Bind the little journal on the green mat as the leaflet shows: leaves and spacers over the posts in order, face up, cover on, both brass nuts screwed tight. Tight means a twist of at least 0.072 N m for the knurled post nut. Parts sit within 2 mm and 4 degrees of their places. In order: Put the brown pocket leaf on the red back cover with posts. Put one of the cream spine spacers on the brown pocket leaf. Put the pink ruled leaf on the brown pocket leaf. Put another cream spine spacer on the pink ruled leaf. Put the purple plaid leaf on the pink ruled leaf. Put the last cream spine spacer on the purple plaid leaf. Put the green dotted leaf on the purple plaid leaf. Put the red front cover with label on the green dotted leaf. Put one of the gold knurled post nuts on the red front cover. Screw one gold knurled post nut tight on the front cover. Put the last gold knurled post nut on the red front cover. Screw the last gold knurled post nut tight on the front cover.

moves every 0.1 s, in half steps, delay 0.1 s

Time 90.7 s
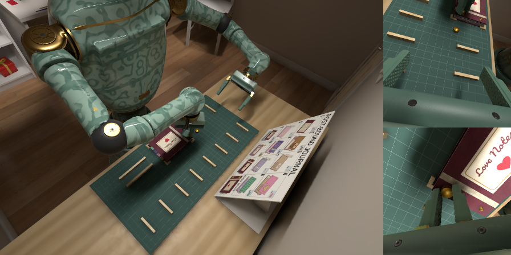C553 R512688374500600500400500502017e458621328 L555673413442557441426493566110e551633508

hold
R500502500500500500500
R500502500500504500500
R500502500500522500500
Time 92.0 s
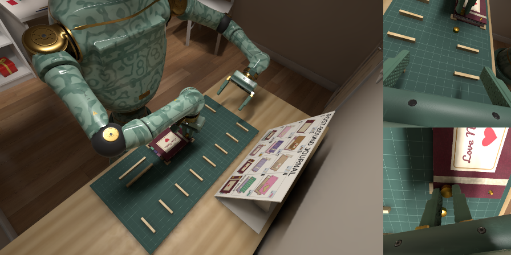C553 R512688374500600500410500544017e457626329 L555673413442557441426493566110e551633508

hold
hold
R498492498 L495502497502494498492
R498478498 L492506490506484492500
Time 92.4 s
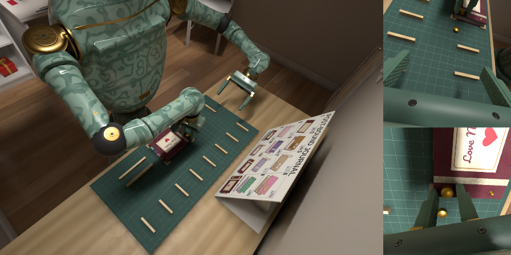C553 R512688374500600500410500544028e457626329 L555673413442557441426493566110e551633508

R486468485500500500540 L483510477515468486492
R467468462500498500540 L474514467522450481500
R452472441500500500540 L467516462528440477492
R444476435500500500540 L463514461531436481500
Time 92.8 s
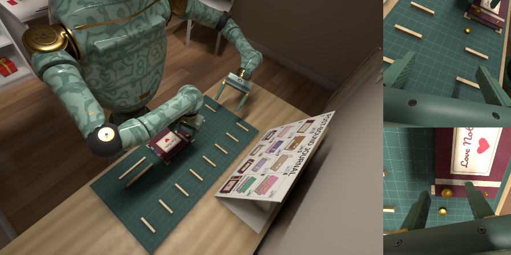C553 R509683371500600500410500544068e454622325 L552675409461568437412494548094e549632511

R441478431500500500531 L463514461534432486492
R439478428 L463514461537426492500e510558410
R439478430 L461512462536426498492e519548383
R447480436 L460510466533434503500e542494378
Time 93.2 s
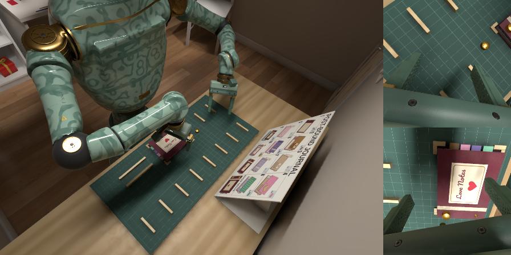C553 R497678357501600500410500544110e438618314 L544678401497585447400498502078e551639502

R452482443 L463510473530440507492e555448379
R452482441498500500500 L464512477531440511500e542446376
R444480435 L455512471533434519492e521462368
R439476430 L447510467532430524500e506468372
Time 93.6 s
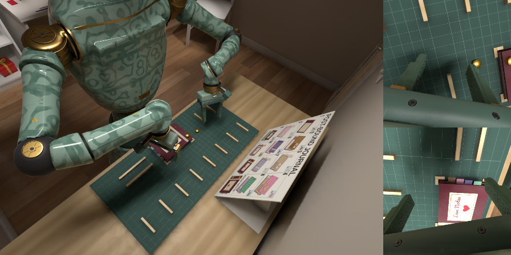C553 R486674344501600500410500544110e423614308 L536681394512595471410498457062e559634476

R442478433 L448510469530432524492e496472390
R455482447 L455508475523446521500e491478422
R469488464 L467504483514462515492e491484451
R481492480 L481502490506478509500e494490475
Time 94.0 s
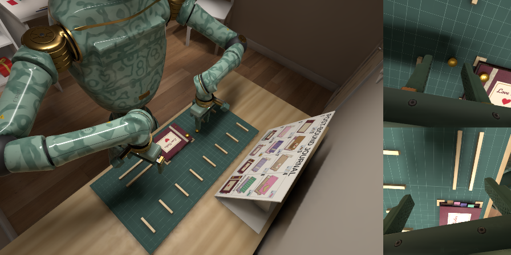C553 R474669331501600501410500544110e406609306 L525684388504600496439500421046e559628453

L491500496503490505492
hold
hold
R500500500498500500500
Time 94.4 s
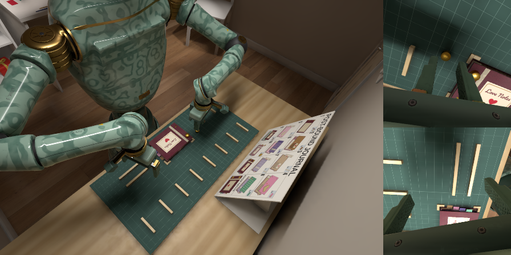C553 R472669328500600501410500544110e403608306 L522684386500600500448500415030e558627450

hold
hold
L498516502500500500497e502500500
L497532505500500498497e500502500
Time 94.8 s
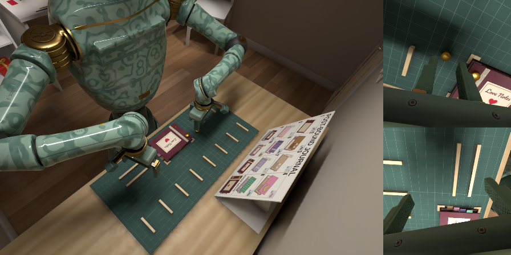C553 R472669328500600500410500544110e403608306 L523684386500600500448500415030e558627450

L497536505e498508502
L498530502
L498528502
L500522500
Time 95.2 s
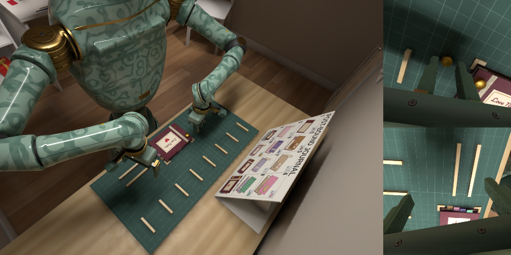C553 R472669328500600500410500544110e403608306 L522691387500600500448500415027e558628450

L500512502
hold
L498500500
L498500500500500500473
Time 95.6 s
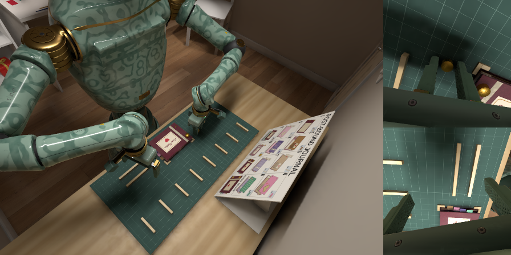C553 R472669328500600500410500544110e403608306 L522694387500600500448500415027e557630451

hold
hold
hold
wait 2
L500480500
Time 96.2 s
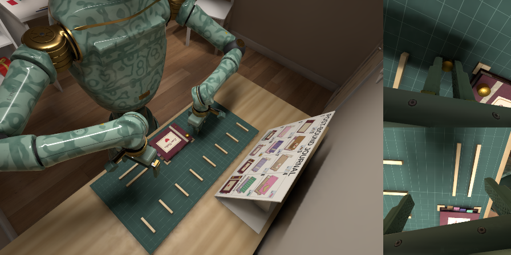C553 R472669328500600500410500544110e403608306 L522694387500600500448500415017e557630450

L498462500
L494450501500492500500
L485450499500478500500
L471468498500450500500e496492482
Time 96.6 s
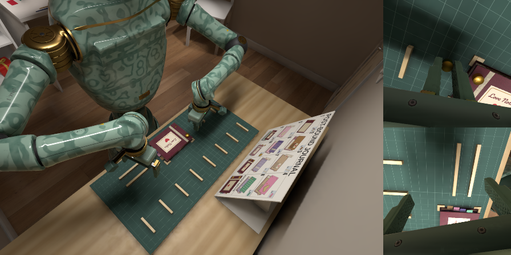C553 R472669328500600500410500544110e403608306 L521686387501600500451500413017e558627450

L456488498500424500500e490500476
L448500495498410500500e489498468
L446502496498406500500e488496466
L446502496498406502500e484500467
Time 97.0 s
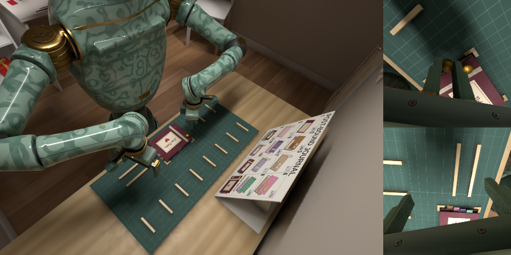C553 R472669328500600500410500544110e403608306 L512684386501600500504500400017e557626445

L446500496498406502500e481508469
L446502498498410500500
L452502498500418500500
L463502498500436500500
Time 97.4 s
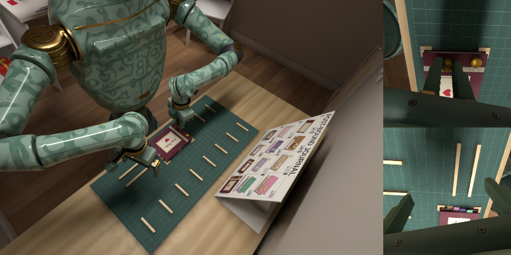C553 R472669328500600500410500544110e403608306 L501684386500600500565500424017e553628438

L477500499498458500500
L487498499498478500500
hold
L500500500
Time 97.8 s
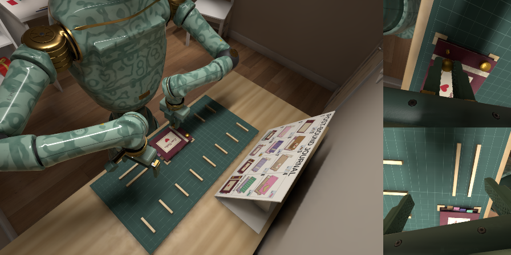C553 R472669328500600500410500544110e403608306 L497684385500600500583500444017e549633436

hold
L501500504
L505504511
L508510517
L507514515
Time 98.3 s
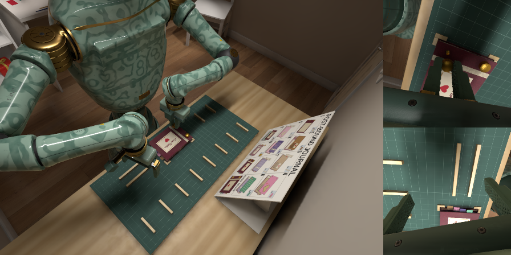C553 R472669328500600500410500544110e403608306 L497684386500600500583500444017e549633437

L504514509
L501512504
L498508500
L500508498
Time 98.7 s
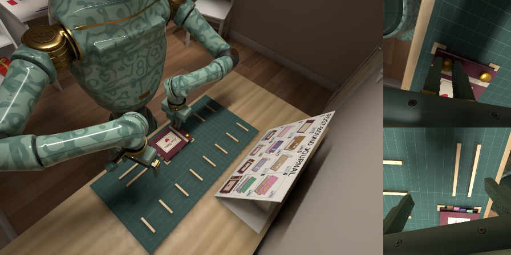C553 R472669328500600500410500544110e403608306 L498687388500600500583500444017e550634440

L500506498
L500506500
hold
hold
L500506500500532500500
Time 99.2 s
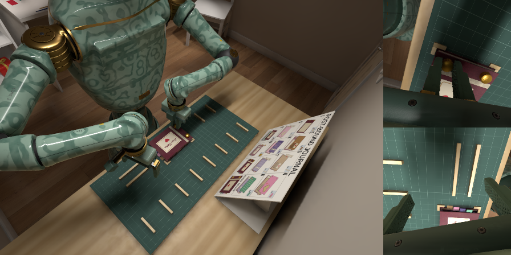C553 R472669328500600500410500544110e403608306 L498688388500600500583500444017e550635440

L500506500502568500500
R500498500 L500506498502596498500e514452480
L500506500502610498500
L500506500502616500500e512444479
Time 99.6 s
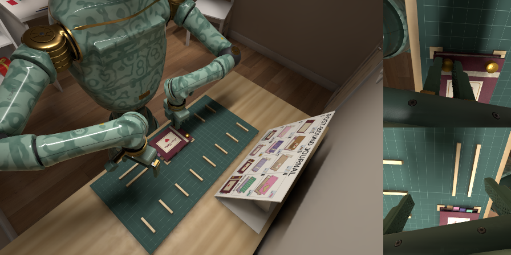C553 R472669328500600500410500544110e403608306 L498688388500600500553500415017e552629438

L500506500502618500500
L500506500502618500500
L500504500502618500500
L500504498502620500500
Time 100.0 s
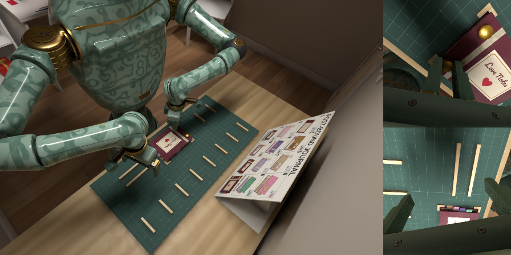C553 R472668328500600500410500544110e403608306 L498688388500600500472500404017e553618434

L502504498502620500500
L502504498500618500500
L502504498500618498500
L502504498502620498500
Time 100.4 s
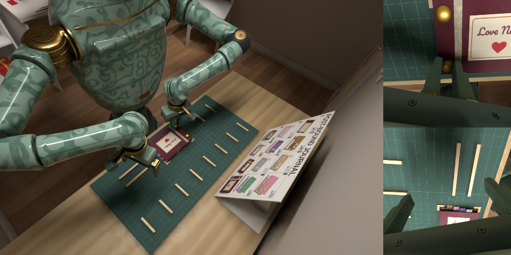C553 R472668328500600500410500544110e403608306 L498688388499600500409500458017e553610430

L500504498502620500500e493470485
L500504498502618500500
L500504498500618500500
L500504498500618500500
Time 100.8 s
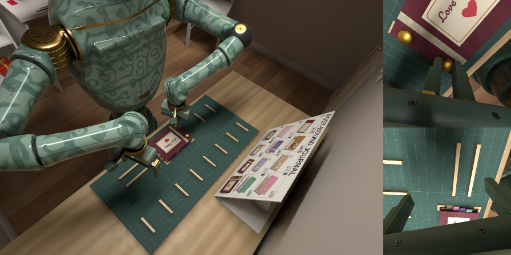C553 R472668328500600500410500544110e403608306 L498688388500600500409500542017e552602427

L500504498502620498500
L500504498502620498500
L500504498502618500500
L500504498502618500500
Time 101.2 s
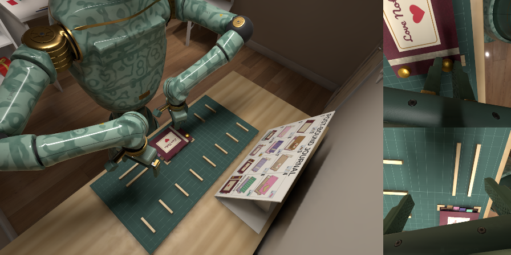C553 R472668328500600500410500544110e403608306 L498688388500600500471500596017e549594424

L500504498502618500500
L500504498502620500500
L500504498502620500500
L500504498502620498500
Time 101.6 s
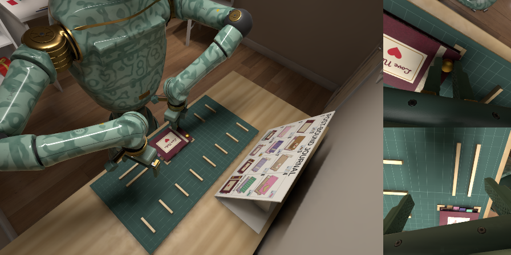C553 R472668328500600500410500544110e403608306 L498688388500600500553500585017e546588421

L500504498502616498500
L502504498502604500500
L502502498502586500500
L502502498500552498500
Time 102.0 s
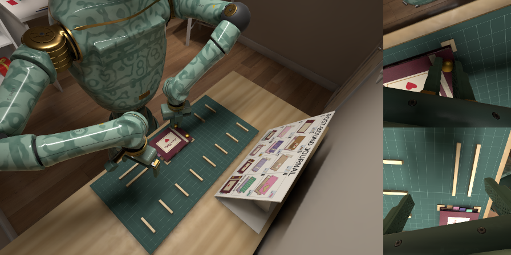C553 R472668328500600500410500544110e403608306 L498688388500600500598500519017e542583419

L502502498500520498511
hold
L500502500
hold
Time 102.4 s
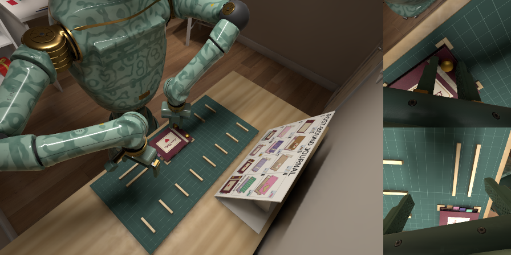C553 R472669328500600500410500544110e403608306 L498689388500600500600500496028e541582418

hold
hold
hold
L500500500500466500500
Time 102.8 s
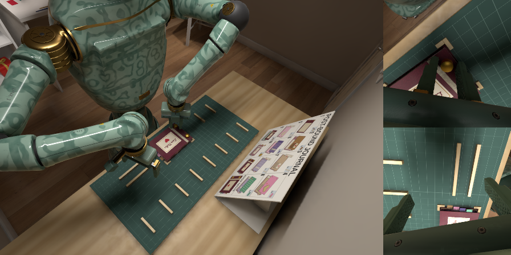C553 R472668328500600500410500544110e403608306 L498689388500600500600500496028e540582418

L500500500498430500500
L500500502498404500500
L500498502498388500500
L498498500498380500500
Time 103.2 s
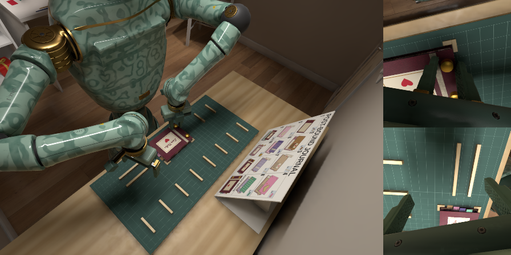C553 R472668328500600500410500544110e403608306 L498689388500600500588499547028e542584419

L498500500496380501500
L498500502496380501500
L500498502498382500500
L500498500498382500500
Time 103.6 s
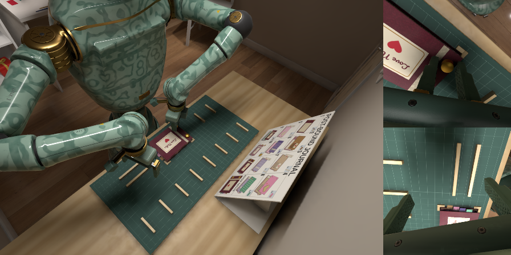C553 R472668328500600500410500544110e403608306 L498689388500600500520500598028e547590422

L500500500498380500500
L498500500498380500500
L500500502498380500500
L500498502496380499500
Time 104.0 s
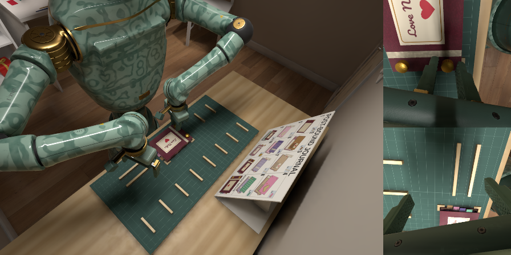C553 R472668328500600500410500544110e403608306 L498689388500600501438499579028e550597425

L500498502498380498500
L498500500498380500500
L498500500498382500500
L498500500498380500500
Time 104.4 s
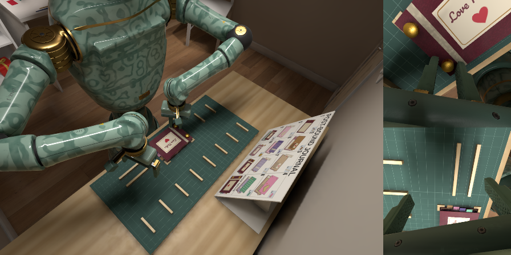C553 R472668328500600500410500544110e403608306 L498688388500600500400500503028e552605428

L498500502498380498500
L500500502498380498500
L500498500498384500500
L500498500498396500500
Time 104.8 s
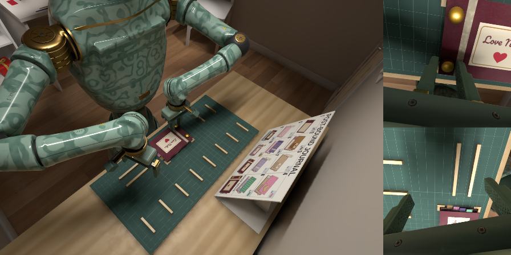C553 R472668328500600500410500544110e403608306 L498688388500600500434500425028e553614432

L498500500498414500500
L498500502500450500500
L498500502500482500500
hold
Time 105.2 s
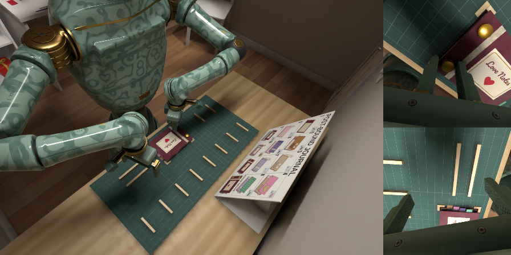C553 R472668328500600500410500544110e403608306 L498688388500600500479500402028e553620434

hold
L500498500
L500496500
hold
L500498500500500498472
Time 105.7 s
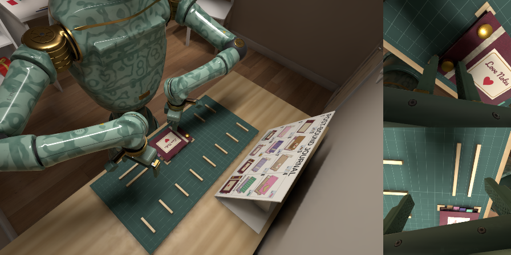C553 R472668328500600500410500544110e403608306 L498688388500600500479500402028e553620434

hold
L500500500500500500500
hold
L500500500500504500500
